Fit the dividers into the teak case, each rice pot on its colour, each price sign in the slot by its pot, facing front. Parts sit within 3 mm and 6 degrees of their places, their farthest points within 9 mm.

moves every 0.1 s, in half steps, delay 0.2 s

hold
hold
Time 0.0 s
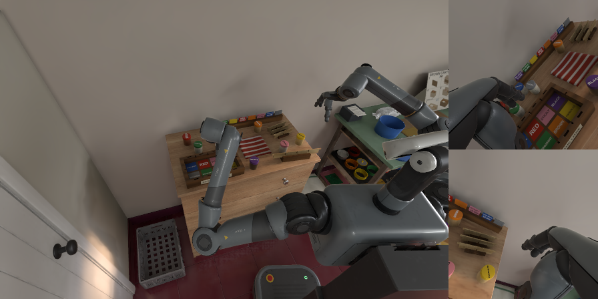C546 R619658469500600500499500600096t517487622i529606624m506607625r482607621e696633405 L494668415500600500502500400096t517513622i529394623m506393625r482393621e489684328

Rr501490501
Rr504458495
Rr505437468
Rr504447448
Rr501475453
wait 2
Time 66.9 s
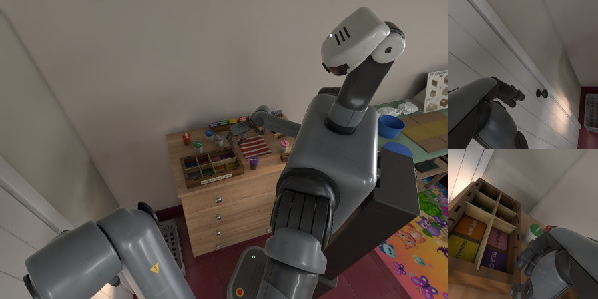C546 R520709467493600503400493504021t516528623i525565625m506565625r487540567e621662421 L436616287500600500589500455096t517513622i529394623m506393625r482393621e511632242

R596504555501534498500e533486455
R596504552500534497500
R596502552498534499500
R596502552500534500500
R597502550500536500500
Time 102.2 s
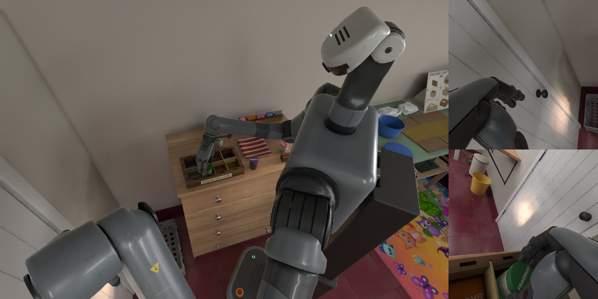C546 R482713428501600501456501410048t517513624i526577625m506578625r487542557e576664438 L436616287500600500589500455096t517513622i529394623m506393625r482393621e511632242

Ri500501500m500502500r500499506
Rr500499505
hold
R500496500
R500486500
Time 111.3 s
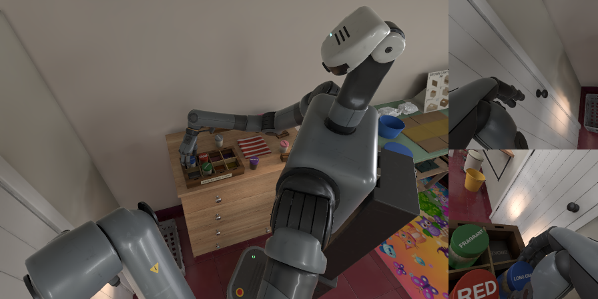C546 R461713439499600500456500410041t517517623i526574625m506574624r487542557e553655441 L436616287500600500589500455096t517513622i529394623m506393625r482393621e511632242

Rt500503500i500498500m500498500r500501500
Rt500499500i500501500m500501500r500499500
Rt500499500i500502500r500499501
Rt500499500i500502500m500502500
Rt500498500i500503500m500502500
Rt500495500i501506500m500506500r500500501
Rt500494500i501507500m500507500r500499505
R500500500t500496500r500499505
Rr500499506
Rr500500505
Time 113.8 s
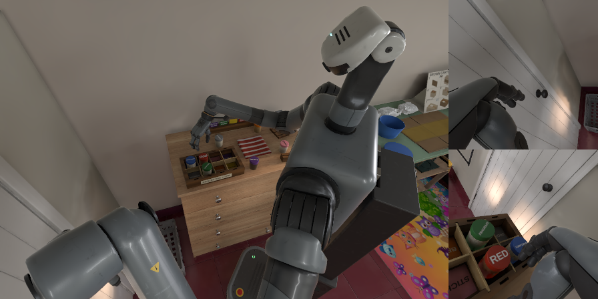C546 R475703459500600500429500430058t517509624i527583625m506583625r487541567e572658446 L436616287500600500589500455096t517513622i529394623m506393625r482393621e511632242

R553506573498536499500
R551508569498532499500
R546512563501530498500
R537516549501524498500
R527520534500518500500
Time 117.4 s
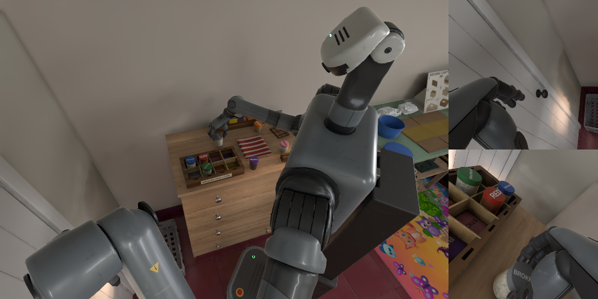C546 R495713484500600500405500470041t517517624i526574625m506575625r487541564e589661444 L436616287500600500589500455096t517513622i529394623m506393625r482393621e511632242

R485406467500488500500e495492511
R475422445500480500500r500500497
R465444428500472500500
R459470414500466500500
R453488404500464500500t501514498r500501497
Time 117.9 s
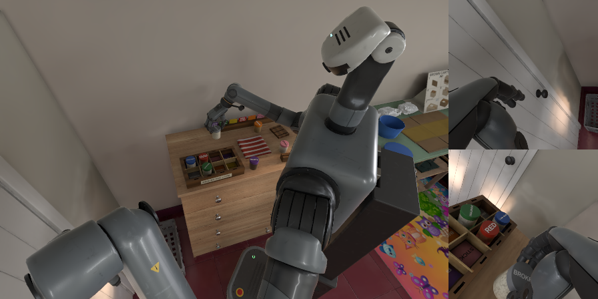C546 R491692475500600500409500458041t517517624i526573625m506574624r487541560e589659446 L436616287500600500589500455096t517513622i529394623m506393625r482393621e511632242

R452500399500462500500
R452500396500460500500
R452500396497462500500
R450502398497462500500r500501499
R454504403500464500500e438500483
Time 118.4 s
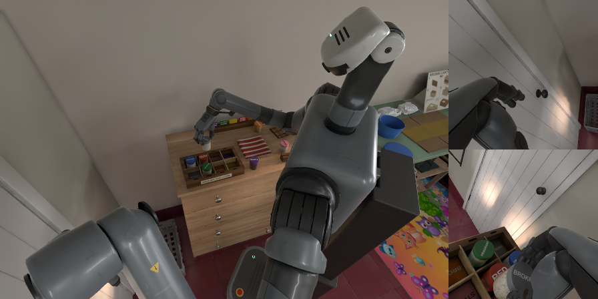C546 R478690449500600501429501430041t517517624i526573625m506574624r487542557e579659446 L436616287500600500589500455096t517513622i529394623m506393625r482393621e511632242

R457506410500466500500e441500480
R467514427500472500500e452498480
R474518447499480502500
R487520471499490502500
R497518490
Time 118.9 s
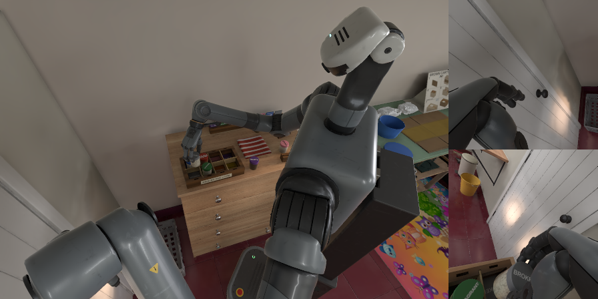C546 R468692427501600500451501413041t517517624i526573625m506574624r486543556e563659442 L436616287500600500589500455096t517513622i529394623m506393625r482393621e511632242

R503512500
hold
hold
hold
R500508500504498505500
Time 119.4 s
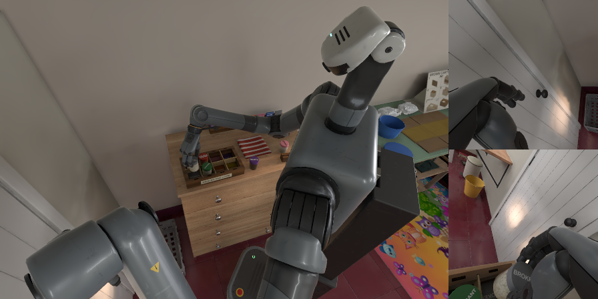C546 R466696423500600500455500411041t517517624i526573625m506574624r486543556e561659441 L436616287500600500589500455096t517513622i529394623m506393625r482393621e511632242

R501520498506498509500
R501530498504500508500
R500536500
R502544501
R500544500
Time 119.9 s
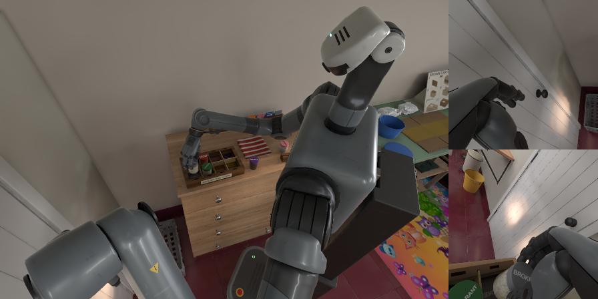C546 R466700423495600503456500410041t517517624i526573625m506574624r486543556e563660440 L436616287500600500589500455096t517513622i529394623m506393625r482393621e511632242

R498538499
R500530500
R503522500
R503516500
R500510500
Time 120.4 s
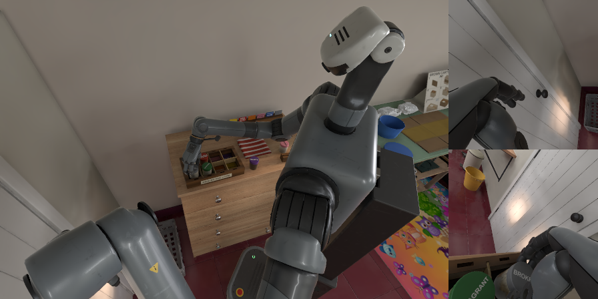C546 R466711423495600503456500410041t517517624i526573625m506574624r486543556e564661438 L436616287500600500589500455096t517513622i529394623m506393625r482393621e511632242

R500506500
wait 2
Rt500507499i500497500m500496499
Rt500501500i500500501m500499500
Rt500499500i500501500m500501500
Rt500499500i500502500m500502500
Rt500498500i500502499m500502500
Rt500497500i500503500m500503500
Rt500493500i501508500m500507500r500499504
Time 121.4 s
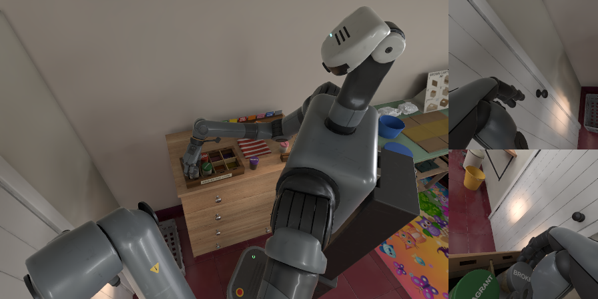C546 R466713423495600503456500410045t517514624i526576625m506576625r486543556e564662437 L436616287500600500589500455096t517513622i529394623m506393625r482393621e511632242

Rt500496500r500499505
Rm500505500r500500506
Rr500499506
Rr500499505
Rr500499504
R500494500
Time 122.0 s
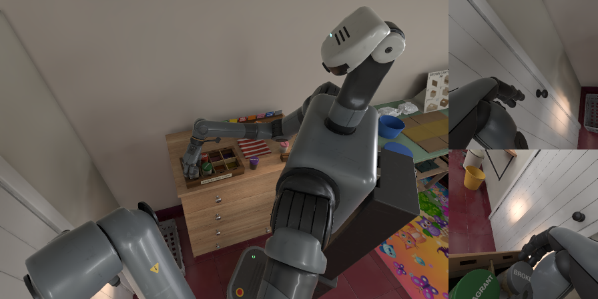C546 R466713423495600503456500410057t517510624i527583625m506583625r487542563e564662437 L436616287500600500589500455096t517513622i529394623m506393625r482393621e511632242

R500484500
R503470502
R510458503
R530456509
R559466518
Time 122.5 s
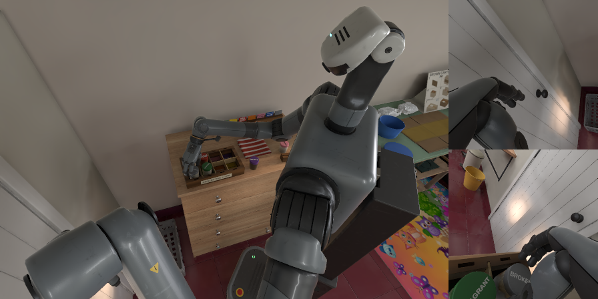C546 R466710423495600503456500410058t517510624i527583625m506584625r487541567e564661438 L436616287500600500589500455096t517513622i529394623m506393625r482393621e511632242

R585480526500500497500
R603492532498500496500
R610500532e599504503
R611504533
R608506531498500496500
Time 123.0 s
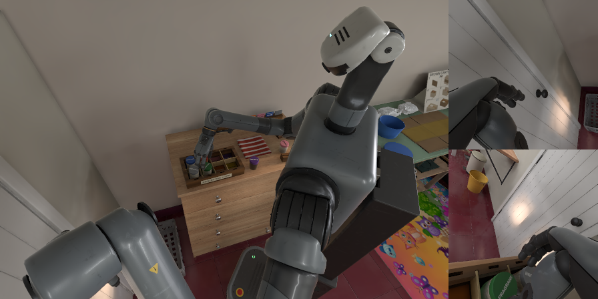C546 R483702428496600502455500410058t517510624i527583625m506584625r487541567e580662442 L436616287500600500589500455096t517513622i529394623m506393625r482393621e511632242

R608506531
R609506534
R609506534498500496500
R607506533e584474479
R602508529
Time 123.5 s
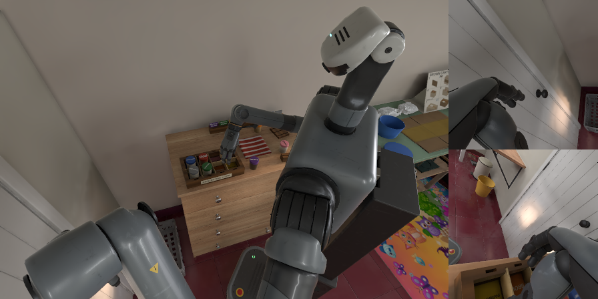C546 R510703436497600501455500410058t517510624i527583625m506584625r487541567e608659441 L436616287500600500589500455096t517513622i529394623m506393625r482393621e511632242

R587512526500500497500
R569518520
R544522514
R520522507
R506516502
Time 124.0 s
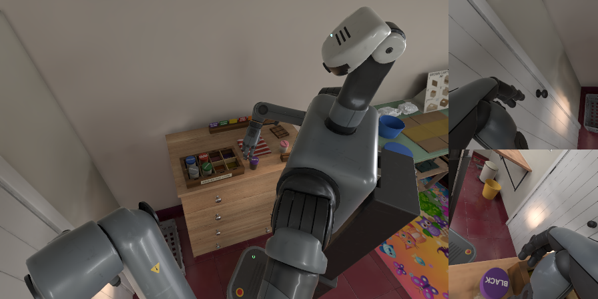C546 R536705444499600500455500411058t517510624i527583625m506584625r487541567e627652435 L436616287500600500589500455096t517513622i529394623m506393625r482393621e511632242

R500508500
hold
hold
hold
R506508492t500498500i500503500m500503500
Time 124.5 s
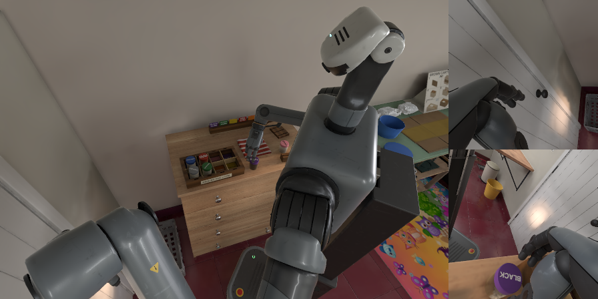C546 R540709445500600500456500410058t517510624i527583625m506584625r487541567e628651434 L436616287500600500589500455096t517513622i529394623m506393625r482393621e511632242

R509518484
R507526487m500502500
R502530494498500499500
R501524498
R500516500
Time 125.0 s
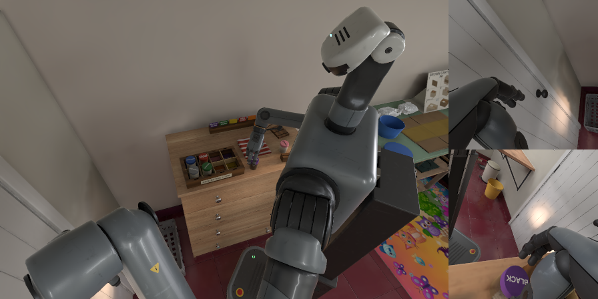C546 R542713443500600500456500410062t517508624i527586625m506586625r487541567e629651433 L436616287500600500589500455096t517513622i529394623m506393625r482393621e511632242

R500508500
hold
R500500500
hold
Rt500503500i500498500m500497500
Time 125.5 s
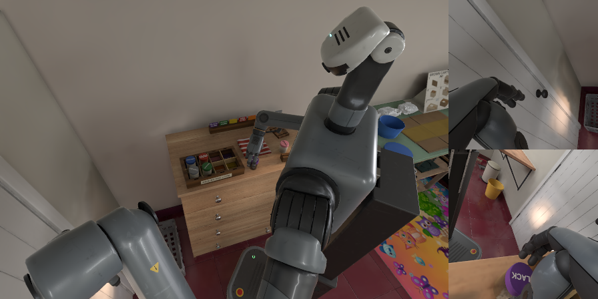C546 R542716443500600500456500410062t517508624i527586625m506586625r487541567e628652432 L436616287500600500589500455096t517513622i529394623m506393625r482393621e511632242

R500502500t500505500i500495500m500495500
Rm500495500
R500502500t500504500i500495500m500495500
Rt500504500i500495500m500495500
Rt500504500i500495500m500495500
Rt500504500i500495500m500495500
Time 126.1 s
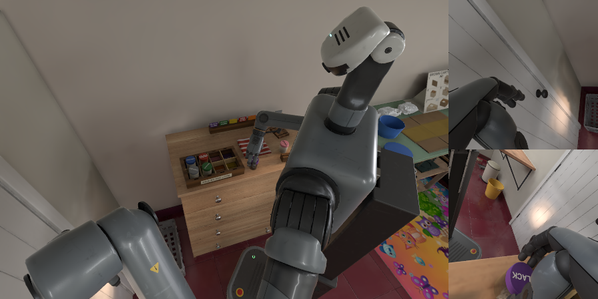C546 R542717443500600500456500410053t517512624i527582625m506581625r487541567e628652432 L436616287500600500589500455096t517513622i529394623m506393625r482393621e511632242

Rt500504500i500495500m500495500
Rt500499500i499495500m500499500
Rt500500499i500499500
Rt500506499i500498499m500498499r500500499
Rt501512499i500497499m500495499r500500497
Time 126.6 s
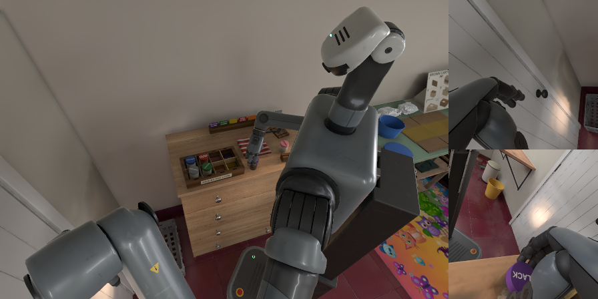C546 R542717443500600500456500410044t517515624i526574625m506575625r487541567e628652432 L436616287500600500589500455096t517513622i529394623m506393625r482393621e511632242

R500490500t501515498i500494499m500493498
R500478500r500500497
R499460502i499493499m500492498r500500497
R496442502
R486424505r500500497
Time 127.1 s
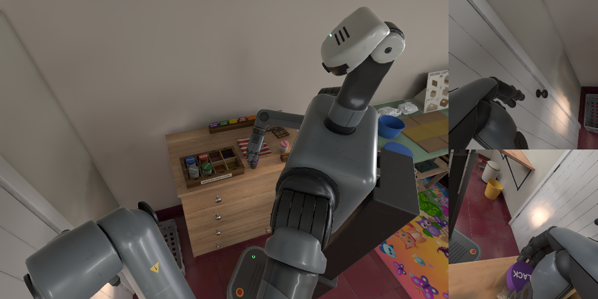C546 R542714443500600500455500410041t517517623i526574625m506575624r487541563e629652433 L436616287500600500589500455096t517513622i529394623m506393625r482393621e511632242

R476414510r500500497e485498521
R457420516
R439436520r500501497
R422462530
R409484533
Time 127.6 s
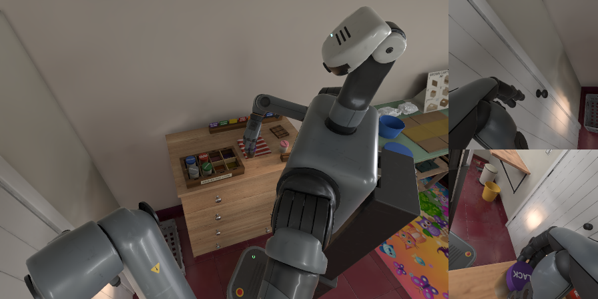C546 R534694445500600500455500410041t517517623i526574625m506575624r487541559e626650438 L436616287500600500589500455096t517513622i529394623m506393625r482393621e511632242

R411498532r500501499
R420506529
R438516522
R455520514
R477520508
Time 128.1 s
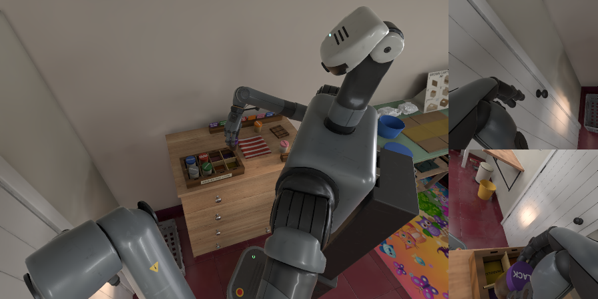C546 R512692453501600499455500410041t517517623i526574625m506575624r486542557e605653450 L436616287500600500589500455096t517513622i529394623m506393625r482393621e511632242

R493516503
R500510500
hold
hold
hold
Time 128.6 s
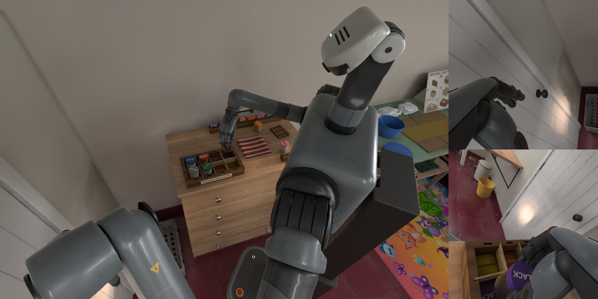C546 R508696455500600500455500411041t517517623i526574625m506575624r486542557e598654451 L436616287500600500589500455096t517513622i529394623m506393625r482393621e511632242

R500508500
R500520500502500501500
R501532498
R501538498
R500542500
R500542500
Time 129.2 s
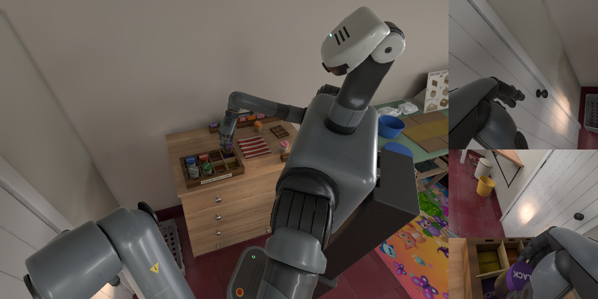C546 R508700455500600500455500410041t517517623i526574625m506575624r486542557e599654450 L436616287500600500589500455096t517513622i529394623m506393625r482393621e511632242

R500538500
R500532500
R500522500
R500514500
R500508500
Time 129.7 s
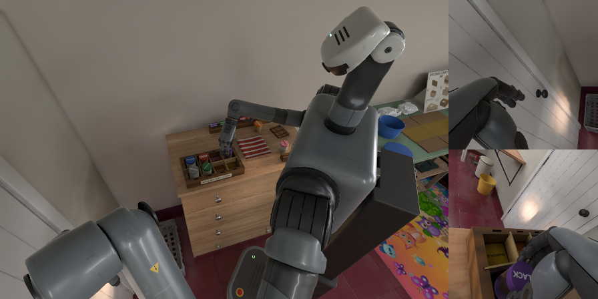C546 R508710455500600500455500410041t517517623i526574625m506575624r486542557e598656448 L436616287500600500589500455096t517513622i529394623m506393625r482393621e511632242

R500506500
hold
hold
Rt500510499i500495499m500495499
Rt500503500i500498500m500498500
Rt500499500i500501500m500501500
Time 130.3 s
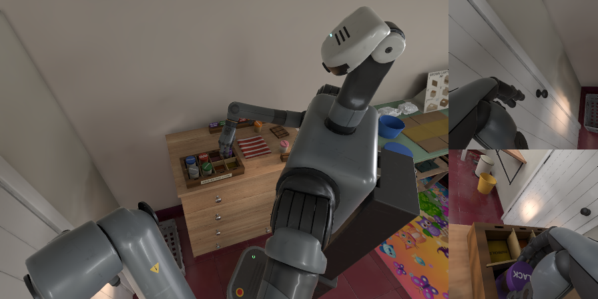C546 R508713455500600501455500410041t517517623i526574625m506574624r486542557e597657448 L436616287500600500589500455096t517513622i529394623m506393625r482393621e511632242

Rt500499500i500502500
Rt500499500i500502500m500502500
Rt500498500i500503500m500503500
Rt500495500i501506500m500507500r500499502
Rt500494500i501507500m500507500r500499505
Rt500496500r500499505
Rr500499506
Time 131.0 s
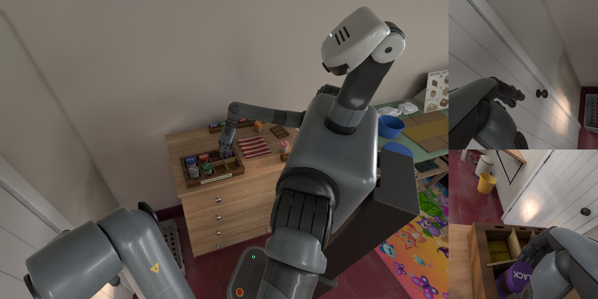C546 R508713455500600501455500410051t517512624i527579625m506580625r487542558e597657448 L436616287500600500589500455096t517513622i529394623m506393625r482393621e511632242

Rr500499505
Rr500499504
R500498500
R501490498r500500501
R502480501t500501500r500500501
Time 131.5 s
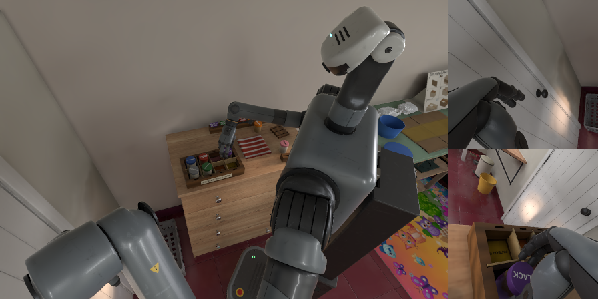C546 R508713455500600501455500410058t516509624i527583625m506584625r487540566e597657448 L436616287500600500589500455096t517513622i529394623m506393625r482393621e511632242

R503468502
R506458509500502500500
R520460527498510499500e519494501
R536470546498516499500
R549484565500524500500
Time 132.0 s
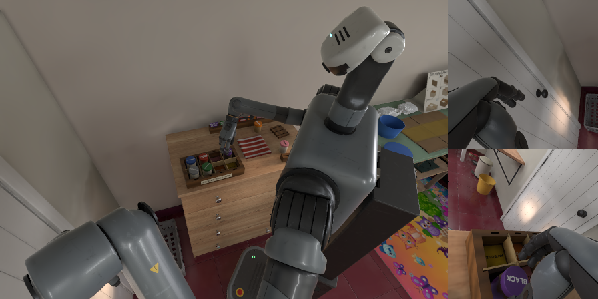C546 R509705456500600501454500411057t517510624i527583625m506584625r487540567e599655449 L436616287500600500589500455096t517513622i529394623m506393625r482393621e511632242

R560494580500528500500
R565500584500530500500
R564502586500530500500
R564504586500532500500
R562504584500532500500
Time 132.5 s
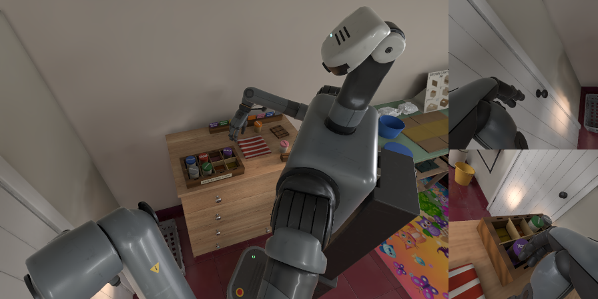C546 R522702473500600500436500423057t517510624i527583625m506584625r487540567e609652448 L436616287500600500589500455096t517513622i529394623m506393625r482393621e511632242

R564504583501530498500
R565504584501530498500
R564504586500530500500
R562504584500530500500
R558506577501528498500
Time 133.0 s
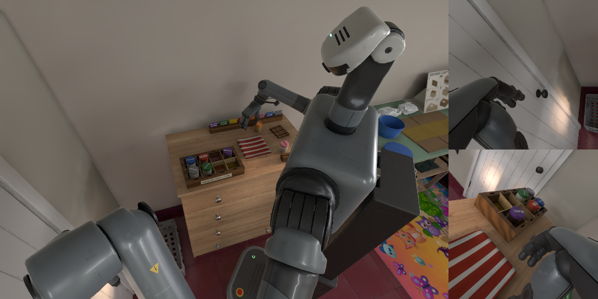C546 R541703498500600500415500447057t517510624i527583625m506584625r487540567e616649448 L436616287500600500589500455096t517513622i529394623m506393625r482393621e511632242

R553510570501526498500
R542516558500520500500
R530520541500516500500
R516520522
R507518507
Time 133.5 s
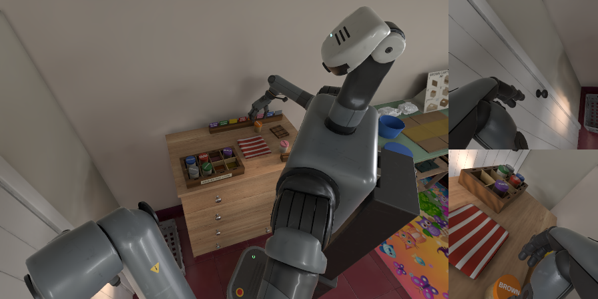C546 R554706517499600499406499467057t517510624i527583625m506584625r487540567e616647450 L436616287500600500589500455096t517513622i529394623m506393625r482393621e511632242

hold
hold
R498500499
hold
R498502499t500497500i500503500m500503500
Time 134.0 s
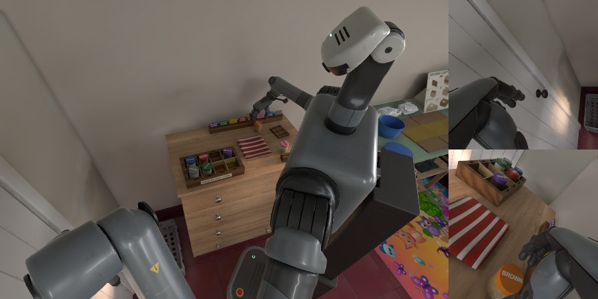C546 R556709519500600500405500469057t517510624i527583625m506584625r487540567e614647451 L436616287500600500589500455096t517513622i529394623m506393625r482393621e511632242

R496508492
R492518487m500502500
R494526488
R496528495
R500524500
R500518500
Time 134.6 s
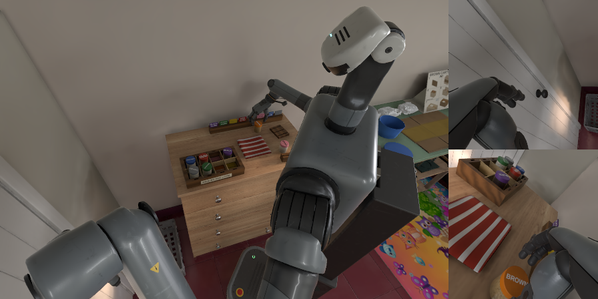C546 R555712517500600500405500469062t516507624i527586625m506586625r487540567e614648450 L436616287500600500589500455096t517513622i529394623m506393625r482393621e511632242

R500508500
hold
hold
hold
R500502500t500505500i500495500m500495500
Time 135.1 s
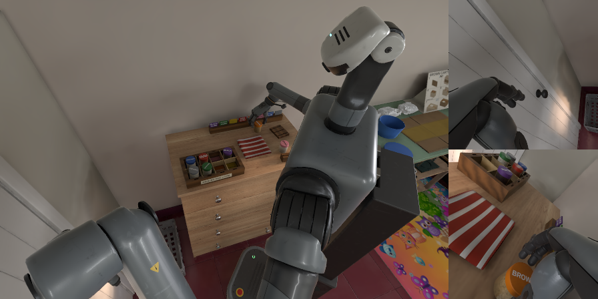C546 R555716517500600500405500469063t516507624i527586625m506586625r487540567e613649450 L436616287500600500589500455096t517513622i529394623m506393625r482393621e511632242

R500504500
Rt500505500i500495500m500495500
Rt500504500i500495500m500495500
Rt500504500i500495500m500495500
Rt500504500i500495500m500495500
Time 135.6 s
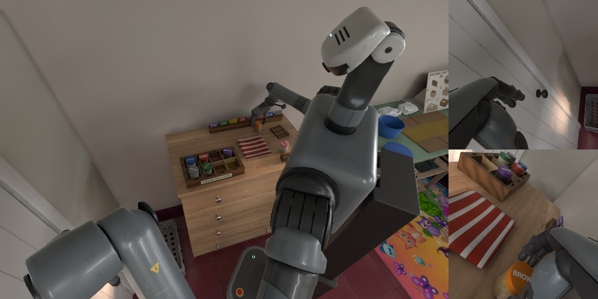C546 R555717517500600500405500469054t516512624i527581625m506582625r487540567e612649450 L436616287500600500589500455096t517513622i529394623m506393625r482393621e511632242

Rt500504500i500495500m500495500
Rt500504500i500495500m500495500
Rt500499500i500495500m500499500
Rt500503500i500499500m500499500
R500498500t501509499i500498500m500497499r500500498
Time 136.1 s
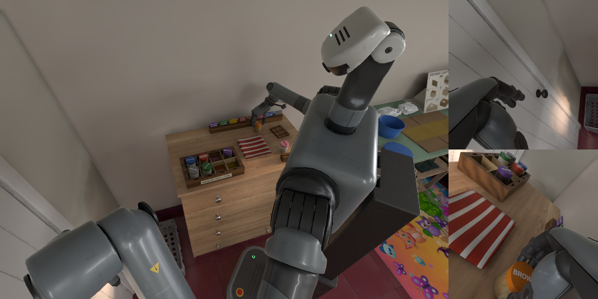C546 R554717517500600500405500469043t517515624i526574625m506575625r487540567e612649450 L436616287500600500589500455096t517513622i529394623m506393625r482393621e511632242

R500490500t501515498i500496499m500495498r500500497
R500476500i500495499m500494498
R500456497t501514498i499492499m500492498r500500497
R497434493r500500497
R491416486500496500500
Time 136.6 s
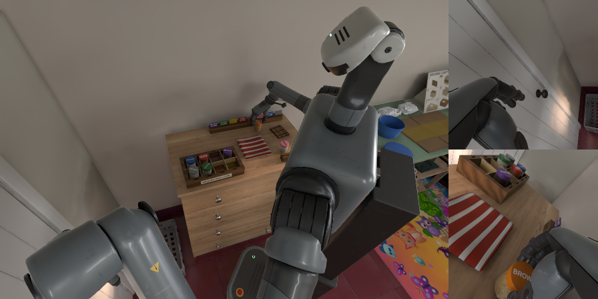C546 R554713517500600500405500469041t517517624i526574625m506575624r487540564e613649450 L436616287500600500589500455096t517513622i529394623m506393625r482393621e511632242

R483408473500492500500t501514498r500500497
R470420453500488500500
R458440438500482500500
R446468424500478500500r500501498
R439488414498476499500
